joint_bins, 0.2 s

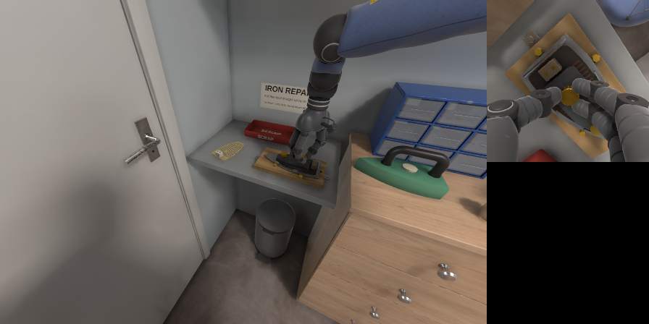R joints 129 22 -118 110 -67 30 48, 691 -43 929, 0 0 -100, -61 79 0, 12, tips 0 -19 176, 15 15 177, -15 16 178. Torso joints 473. Base. Camera 137 21 1301, 76 23 -62, 28 -96 0

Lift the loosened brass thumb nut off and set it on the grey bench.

131 126 124 128 132 131 58 0 128 128 128 128 128 128 128 128 128 128 128 128 128
